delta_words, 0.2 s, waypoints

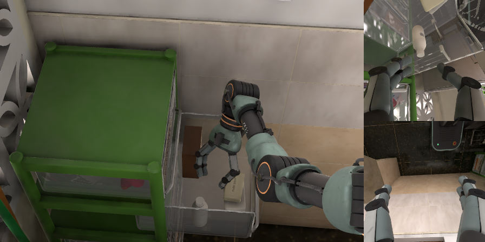R 879 896 594, 0 100 0, -100 0 9, 126, tips 0 -75 146, 12 74 147, -12 74 147. L 64 1295 759, -30 79 -53, 75 -15 -65, 48, tips 0 33 145, 12 -32 147, -12 -32 146. Camera 1476, -1 81 59, 100 1 0

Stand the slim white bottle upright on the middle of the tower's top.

R right 0 tipaway 0 L left 9 down 5 near 4 tipaway 5 ccw 8 tipleft 1t500500500i500500500m500500500
